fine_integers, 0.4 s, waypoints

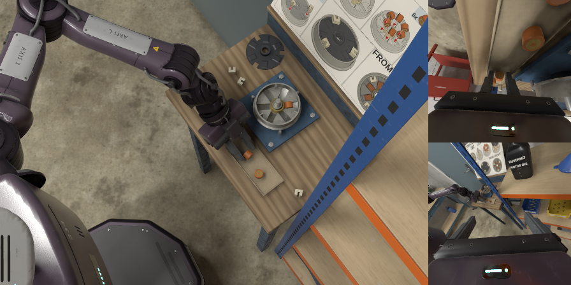R 348 -391 316, 52 69 -51, 54 -72 -43, 110. L 504 106 22, 20 -61 -77, 95 32 0, 26. Base. Camera 332 -192 1291, 9 26 -96, 89 -46 -4
34798,-39097,31590,-22284,-4548,-9690,11000,50368,10614,2192,14721,20560,-5366,2565,0,0,0

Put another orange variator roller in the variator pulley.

34805,-39101,31586,-22289,-4551,-9683,11000,50277,9911,4423,14695,21329,-3181,2565,-2,0,0
